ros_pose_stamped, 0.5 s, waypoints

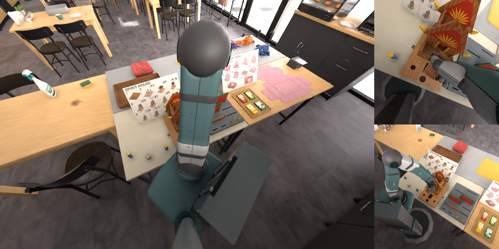R 194 -216 205, -46 42 -78, 59 -51 -63, 0, tips 75 85 71, 22 59 89, 5 60 93. Base. Head -51 58. Camera -16 119 864, 34 -41 -85, -77 -63 0
pose: {position: {x: 0.1943, y: -0.2160, z: 0.2055}, orientation: {x: -0.860, y: -0.387, z: 0.132, w: 0.305}}
gripper: {position: 0.0000}
thumb: {thumb_x: 0.0753, thumb_y: 0.0847, thumb_z: 0.0709}
index: {index_x: 0.0220, index_y: 0.0594, index_z: 0.0887}
middle: {middle_x: 0.0050, middle_y: 0.0595, middle_z: 0.0929}
base: {forward: 0.0000, left: 0.0000, turn_left: 0.000}
head: {pan: -0.886, tilt: 1.012}

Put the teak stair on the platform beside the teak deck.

pose: {position: {x: 0.1946, y: -0.2267, z: 0.1039}, orientation: {x: -0.826, y: -0.459, z: 0.154, w: 0.288}}
thumb: {thumb_x: 0.0478, thumb_y: 0.0935, thumb_z: 0.0683}
index: {index_x: 0.0225, index_y: 0.0590, index_z: 0.0885}
middle: {middle_x: 0.0050, middle_y: 0.0594, middle_z: 0.0932}
head: {pan: -0.885, tilt: 1.012}
